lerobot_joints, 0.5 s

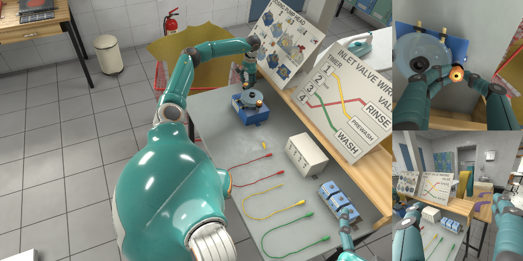R joints 11 63 65 132 99 -66 94, 376 -365 427, 88 47 -7, 48 -88 4, 126, tips 0 -75 146, 12 74 147, -12 74 147. L joints 92 83 -75 67 -80 90 107, 526 506 138, 0 0 -100, -20 98 0, 16, tips 0 17 145, 12 -18 146, -12 -16 146. Torso joints 457. Base. Camera -79 -435 1050, 21 61 -76, 94 -34 -1
{"right_j1.pos": 10.8, "right_j2.pos": 63.3, "right_j3.pos": 64.6, "right_j4.pos": 132.0, "right_j5.pos": 98.6, "right_j6.pos": -65.9, "right_j7.pos": 93.8, "right_grip.pos": 100, "right_thumb_x.pos": 0.0, "right_thumb_y.pos": -74.9, "right_thumb_z.pos": 145.6, "right_index_x.pos": 11.5, "right_index_y.pos": 73.6, "right_index_z.pos": 146.7, "right_middle_x.pos": -11.5, "right_middle_y.pos": 73.6, "right_middle_z.pos": 146.7, "left_j1.pos": 91.5, "left_j2.pos": 83.0, "left_j3.pos": -75.2, "left_j4.pos": 67.3, "left_j5.pos": -79.6, "left_j6.pos": 89.8, "left_j7.pos": 106.7, "left_grip.pos": 13, "left_thumb_x.pos": 0.0, "left_thumb_y.pos": 16.8, "left_thumb_z.pos": 144.9, "left_index_x.pos": 11.5, "left_index_y.pos": -17.9, "left_index_z.pos": 146.1, "left_middle_x.pos": -11.5, "left_middle_y.pos": -15.6, "left_middle_z.pos": 146.1, "t1.pos": 457.4, "forward.pos": 0.0, "left.pos": 0.0, "turn_left.pos": 0.0}

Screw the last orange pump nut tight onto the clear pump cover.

{"right_j1.pos": 10.9, "right_j2.pos": 63.5, "right_j3.pos": 65.0, "right_j4.pos": 132.0, "right_j5.pos": 98.8, "right_j6.pos": -66.0, "right_j7.pos": 93.9, "right_grip.pos": 100, "right_thumb_x.pos": 0.0, "right_thumb_y.pos": -74.9, "right_thumb_z.pos": 145.6, "right_index_x.pos": 11.5, "right_index_y.pos": 73.6, "right_index_z.pos": 146.8, "right_middle_x.pos": -11.5, "right_middle_y.pos": 73.6, "right_middle_z.pos": 146.8, "left_j1.pos": 91.6, "left_j2.pos": 82.9, "left_j3.pos": -74.4, "left_j4.pos": 67.6, "left_j5.pos": -80.3, "left_j6.pos": 90.5, "left_j7.pos": 44.0, "left_grip.pos": 1, "left_thumb_x.pos": 0.0, "left_thumb_y.pos": -3.3, "left_thumb_z.pos": 136.3, "left_index_x.pos": 11.5, "left_index_y.pos": -2.6, "left_index_z.pos": 140.5, "left_middle_x.pos": -11.5, "left_middle_y.pos": -1.3, "left_middle_z.pos": 140.4, "t1.pos": 456.1, "forward.pos": 0.0, "left.pos": 0.0, "turn_left.pos": 0.0}
